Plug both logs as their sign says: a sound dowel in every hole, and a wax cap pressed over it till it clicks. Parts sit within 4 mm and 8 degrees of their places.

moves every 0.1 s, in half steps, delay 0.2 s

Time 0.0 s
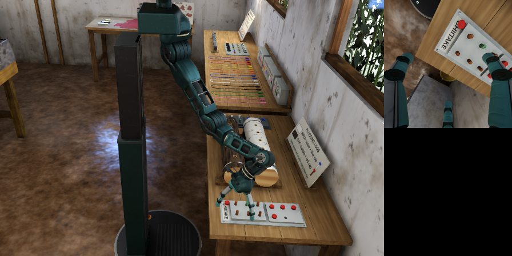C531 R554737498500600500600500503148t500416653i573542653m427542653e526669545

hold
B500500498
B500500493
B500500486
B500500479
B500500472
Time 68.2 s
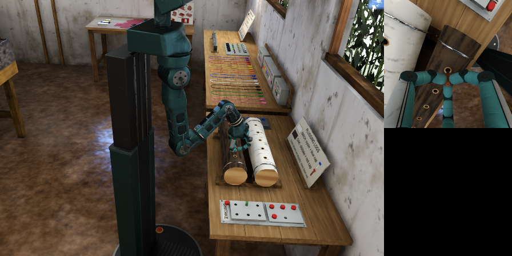C531 R560726578500600500400500507007t500488635i510506636m490506636e493703554

R500502500
R500508500
R498512500
R498512500
R500510500
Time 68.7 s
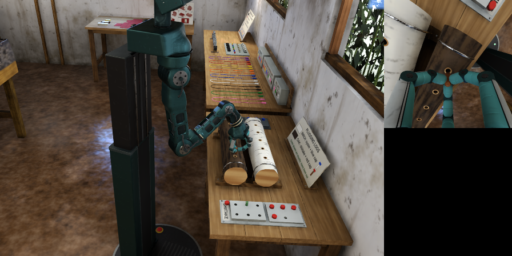C531 R560727578500600500400500507007t500488635i510506636m490506636e492703553

R500510500
R500512500
R500512500
R500512500
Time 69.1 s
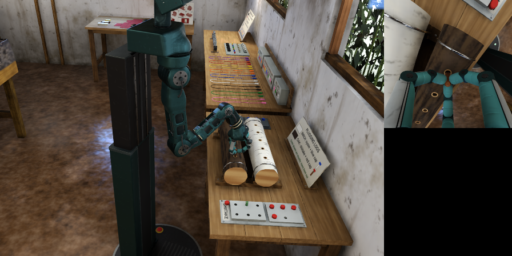C531 R560730578500600500400500507007t500488635i510506636m490506636e491704553

R500512500
R500510500
R500510500
R500512500
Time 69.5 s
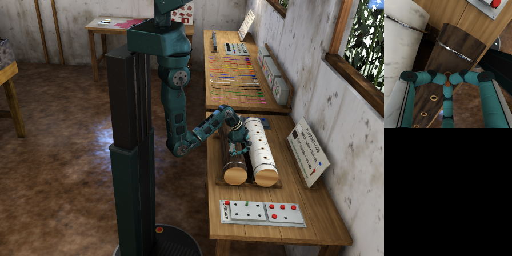C531 R560732578500600500400500507007t500488635i510506636m490506636e490704552

R500512500
R500508500
hold
hold
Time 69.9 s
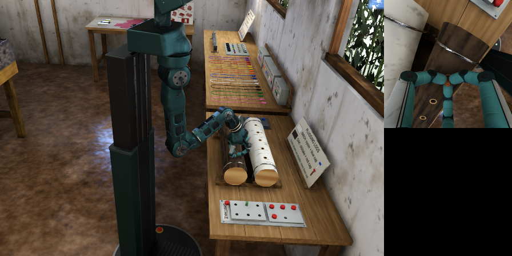C531 R560735578500600500400500507007t500488635i510506636m490506636e489704552

Rt500504498i494496496m506495495
Rt500502499i497498498m503498498
Rt500499500i500500501m500500501
Ri501501500m499501500
Rt500498500i501501500m498501500
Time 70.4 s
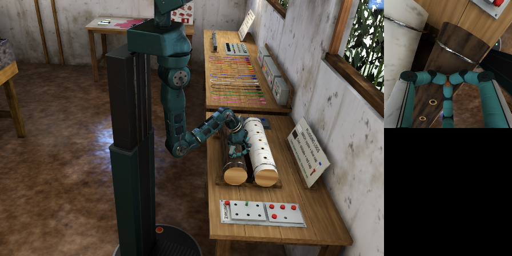C531 R560735578500600500400500507007t500488635i510506636m490506636e489704552

Rt500498499i502501499m498501499
Rt500496499i503502499m497502499
Rt500491500i508505500m492505500
Rt500492501
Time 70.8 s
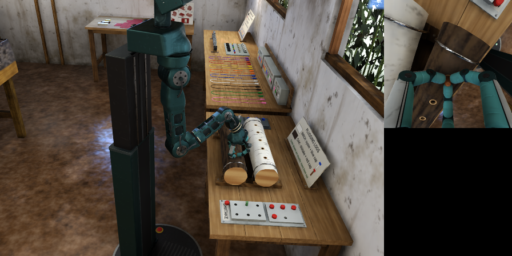C531 R560735578500600500400500507012t500485635i512507636m488507636e489704552

hold
Rt500498501
hold
hold
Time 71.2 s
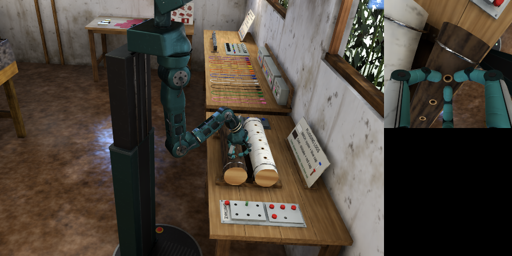C531 R560735578500600500400500507029t500477636i519511636m480511636e489704552

R500488498
R502472496i501500500
R515470480500506500500
R529476459500514500500
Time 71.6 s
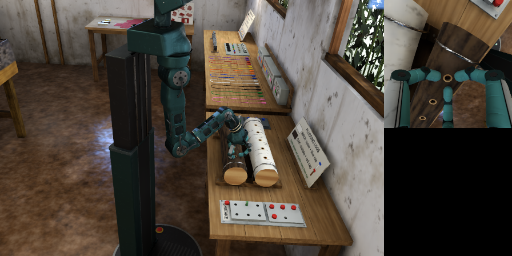C531 R560734578500600500400500507030t500476636i520512636m480512636e489704552

R544484435500520500500
R554492417500524500500
R560498410500526500500
R560500410498524500500
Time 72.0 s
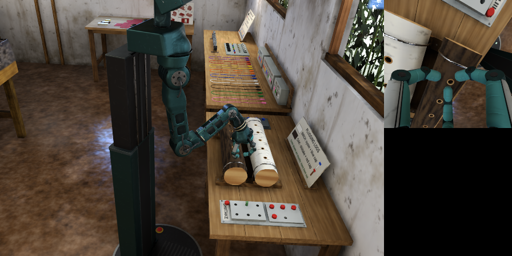C531 R566729570500600500401500516031t500476636i521512636m480512636e494703553

R560500410498522500500
R560500410498522500500
R560504408498520500500
R558510409498516500500
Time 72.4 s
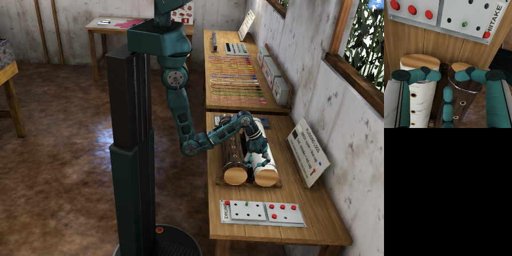C531 R579729551500600501406499534031t500476636i521512636m480512636e504701551

R554530417500512498500
R548554429500510498500
R537578445498508498500
R527592463
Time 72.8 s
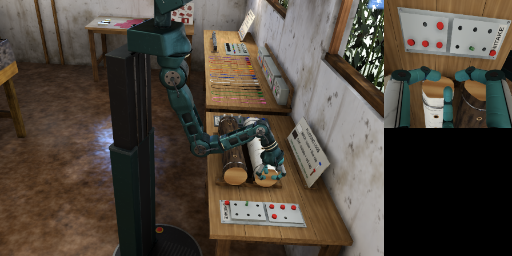C531 R592732532499600501411499545031t500476636i521512636m480512636e515698546

R515596478
R506592490
R502574498
R500552502
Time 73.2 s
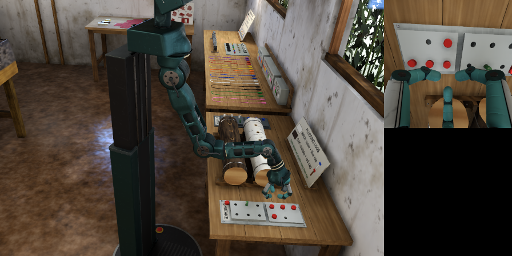C531 R598750522499600500412499548031t500476636i521512636m480512636e519696543

R500536502
R500528502500498500500
R500518500
R500508500
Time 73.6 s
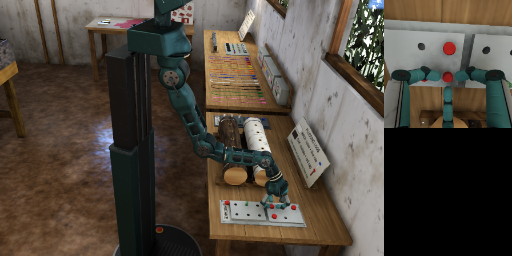C531 R599762522500600500412500548031t500476636i521512636m480512636e519696543

hold
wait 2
Rt500504500i497498500m503498500
Rt500505500i496498500m504498500
Ri496498500m504498500
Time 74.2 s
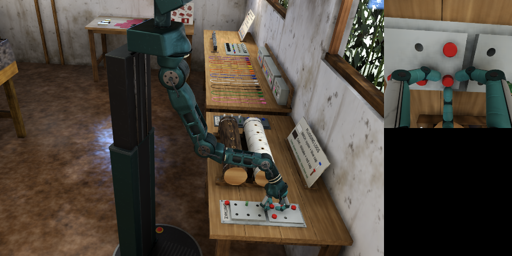C531 R599765522500600500412500547031t500476636i521512636m480512636e519696542

Rt500504500i496498500m504498500
Rt500503500i496498500m504498500
Rt500503500i496498500m504498500
Rt500500499i499499499m501499499
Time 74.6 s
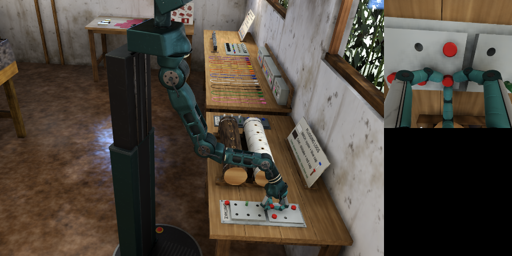C531 R599765522500600500412500547021t500481636i517510636m484509636e519696542

Rt500502497i495497496m505497496
Rt500505495i492495493m509495493
Rt500507496i491494493m510494493
R500494500t500506497m509495494
R500476500i492495495
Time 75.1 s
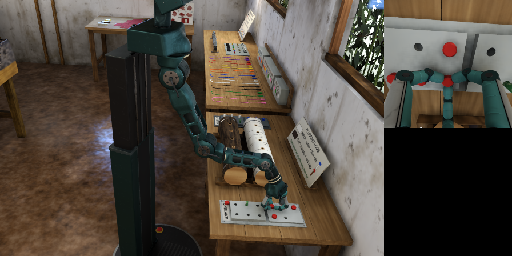C531 R599765522499600500412499547017t500483635i515508635m485508636e519696542

R500452500
R500426502
R498408508500500500500
R496398518500498500500
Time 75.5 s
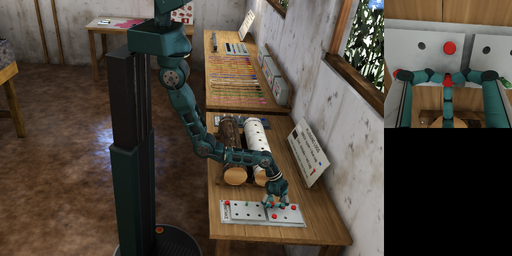C531 R599760522500600500412500548017t500483635i514508635m486508635e519696543

R491400532500496500500
R489408550500492500500
R484426566500486502500
R480450584500482502500
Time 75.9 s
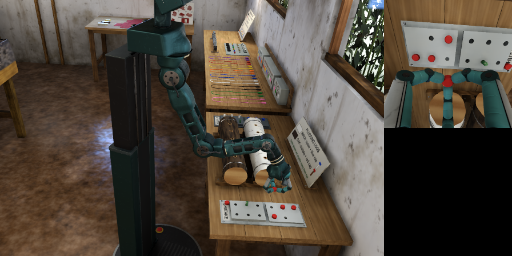C531 R598739526501600500411501546017t500483635i514508635m486508635e518697544

R475472597502480502500
R473488603502478502500
R475498603500476500500
R473502603500474500500
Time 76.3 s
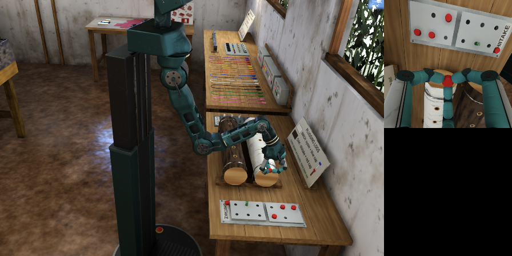C531 R593727543500600500406501535017t500483635i514508635m486508635e516698549

R473500603502474502500
R473500603502474502500
R475500603502474500500
R475502603502474500500
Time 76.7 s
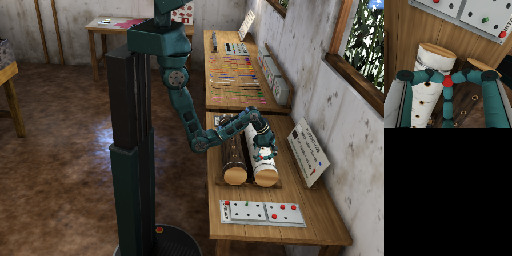C531 R587727565500600499401500517017t500483635i514508635m486508635e512699556

R475500603502474500500
R475500603500476500500
R475500605500476500500
R473500605502476500500
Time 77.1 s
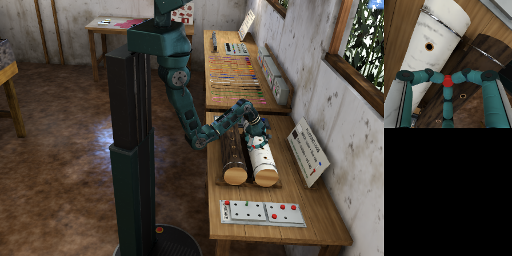C531 R581727587500600500400500498017t500483635i514508635m486508635e510699562

R473498603502476500500
R473500603502476500500
R475500603502478500500
R475500603500480502500
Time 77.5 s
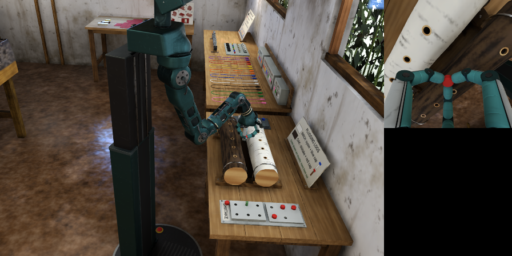C531 R575727610500600500402500480017t500483635i514508635m486508635e510697570

R473498603500480500500
R473500603502480500500
R473500601502482500500i492494495m509494494
R475502597502484500500
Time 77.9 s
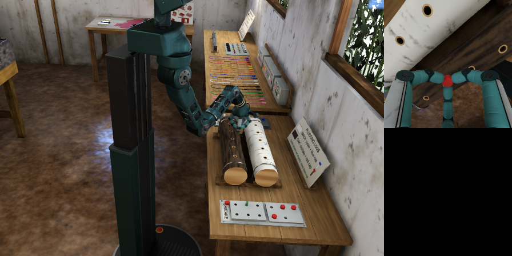C531 R569727632500600499407500464017t500483635i514508635m486508635e512693581

R478506587502488500500i492494495m509494494
R484514562502492500500i492494494m509494493
R491516536502494500500i492494494m509494493
R498510514i492494494m509493493
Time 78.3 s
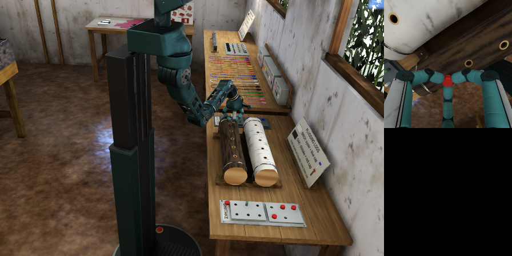C531 R564728653500600499411500453017t500483635i514508635m486508635e513687592

R500502502i492494494m508493493
Ri492494494m508493493
Ri492494494m508493493
Ri492494494m508493493
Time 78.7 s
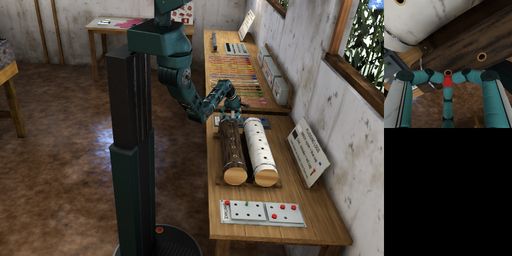C531 R562730658500600500413500451017t500483635i514508635m486508635e513685595

Ri492494494m508493493
Ri492494494m508493493
Ri492494494m508493493
Ri492494494m508493493
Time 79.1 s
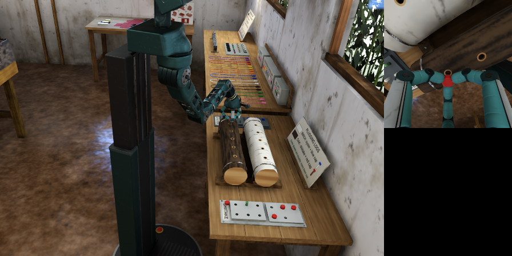C531 R562730658500600500413500451017t500483635i514508635m486508635e513685594

Ri492494494m508493493
R500502500i492494494m508493493
R500506500i492494494m508493493
R500512500i492494494m508493493
R498516498i492494494m508493493
R498518498i492494494m508493493
R500518500i492494494m508493493
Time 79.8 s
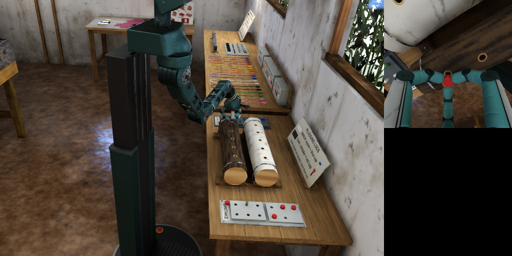C531 R562731658500600500413500451017t500483635i514508635m486508635e512685594

R500516500i492494494m508493493
R500510500i492494494m508493493
R500506500i492494494m508493493
R500504500i492494494m508493493
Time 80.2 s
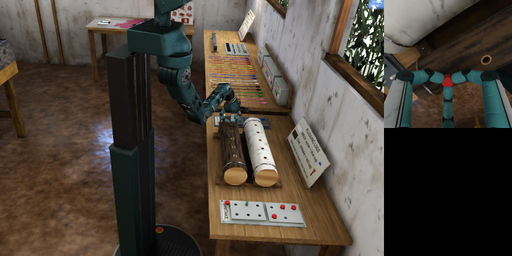C531 R562735658500600500413500451017t500483635i514508635m486508635e512686594

Ri492494495m508493494
Ri492494495m508493494
Ri492494495m508493494
Rt500503498i495496496m505495496
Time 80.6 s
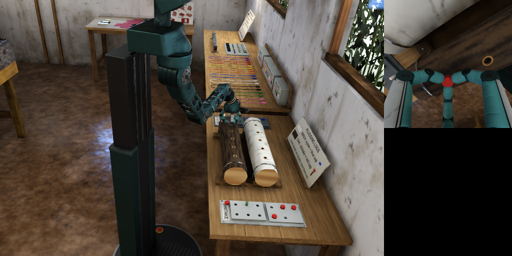C531 R562736658500600500413500451017t500483635i514508635m486508635e512686594

Rt500501499i499499499m501499499
Rt500499500i501500500m499500500
Rt500499500i501501500m499501500
Rt500498500i502501500m498501500
Rt500497500i502501500m498501500
R500500500t500497500i503502500m497501500
hold
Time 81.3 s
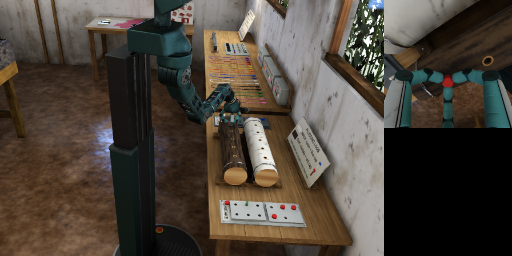C531 R562736658500600500413500451021t500481635i516509635m484509635e512686594

hold
hold
R500496500i500500501
R500486500
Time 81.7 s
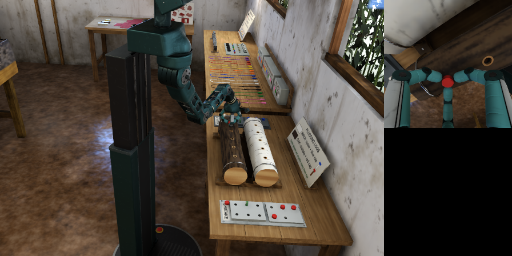C531 R562736658500600500413500451026t500478635i518511635m482511635e512686594

R502478498
R508476494t500500501i501500500m499500501
R514480490
R520490487t500499501
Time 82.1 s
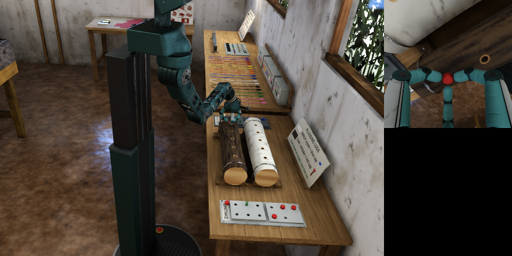C531 R563733658500600500413500451027t500478635i519511636m481511635e512686594

R522500487i501500501
R514512492
R506524496
R500538498
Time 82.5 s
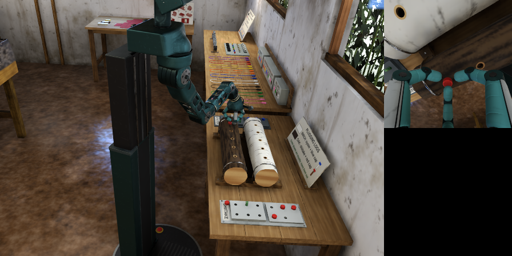C531 R567731655500600500413500451028t500477636i519511636m481511636e514685593

R498542498
R500538496m498501504
Rm496502508
Rm494503510
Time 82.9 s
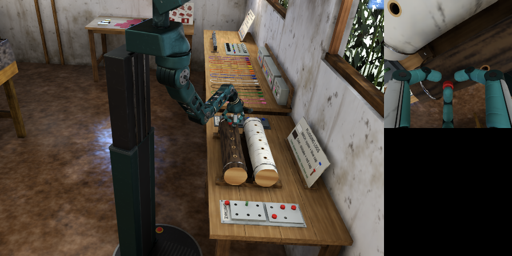C531 R566735656500600502413501451026t500477636i520511637m484509629e514685593

Rm493504512
R506524494t500499500i501501499m491505513
R504508494494504500500i501501500m490506515
R504492492494506500500m489506514
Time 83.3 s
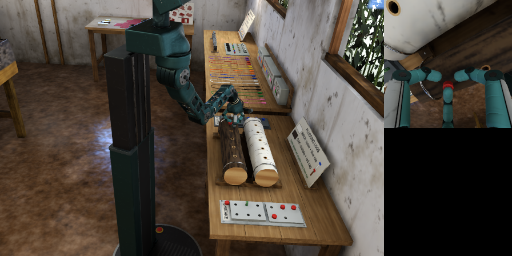C531 R566735656500600503413501451027t500477636i520511637m483510629e514686593

R504482484496508500500m489506512
R503478468498512500500
R506480440498522498500m494504504
R512484416498530498500m501499497
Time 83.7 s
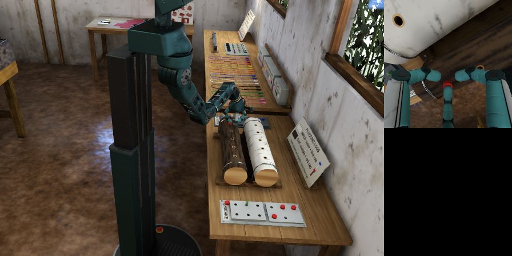C531 R568731653499600501411500455034t500476636i521512637m475514643e515686592

R519494402498534500500m506496493
R521500402500536500500m507496493
R520502404500536500500m504497495
R518500406498538500500
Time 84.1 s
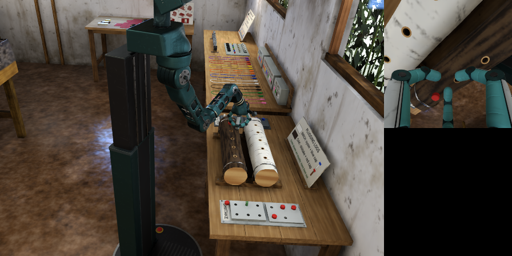C531 R571729635500600500403500476034t500476636i521512637m476514640e513691585

R516500408498538502500
R516500410498536500500
R518500410498536500500
R518500412498536500500
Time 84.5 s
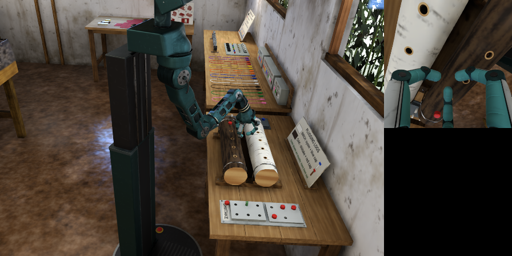C531 R575729616500600501400500504031t500476636i521512637m479512637e512695576

R516500414500536500500
R516500416500538500500
R516500416498538500500
R516500418498536500500
